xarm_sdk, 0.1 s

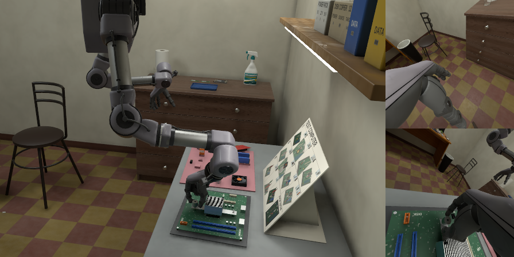R 293 -398 51, 1 1 -100, -58 82 0, 13, tips 14 26 125, 22 66 126, 5 43 74, -11 40 66, -27 37 59. L 219 359 139, 39 3 -92, 69 -67 27, 96, tips 15 12 123, 26 -105 124, 5 -106 125, -16 -106 122, -40 -102 103. Base. Camera 143 -1356 713, 12 92 -38, 99 -11 4
right.set_servo_cartesian([293.1, -398.4, 51.1, 179.9, 0.5, -144.7])
right.set_gripper_position(119)
right.move_thumb(14.5, 26.4, 124.5)
right.move_index(22.2, 66.5, 125.8)
right.move_middle(5.0, 43.3, 74.0)
right.move_ring(-11.3, 40.2, 66.0)
right.move_little(-27.0, 37.4, 59.3)
left.set_servo_cartesian([218.9, 359.4, 139.2, 163.7, -16.0, 50.6])
left.set_gripper_position(850)
left.move_thumb(15.0, 12.0, 123.1)
left.move_index(25.9, -105.4, 124.4)
left.move_middle(5.0, -106.2, 125.3)
left.move_ring(-16.1, -106.4, 121.7)
left.move_little(-39.7, -102.0, 103.2)
base.move(0.0, 0.0, 0.0)

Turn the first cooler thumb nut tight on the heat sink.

right.set_servo_cartesian([293.2, -398.9, 51.3, 179.8, 0.0, -144.4])
right.set_gripper_position(123)
right.move_thumb(14.6, 25.9, 124.6)
right.move_index(21.9, 66.5, 125.8)
right.move_middle(5.0, 43.3, 74.1)
right.move_ring(-11.4, 40.4, 65.5)
right.move_little(-27.4, 38.0, 59.5)
left.set_servo_cartesian([218.9, 359.0, 139.0, 163.7, -16.0, 50.6])
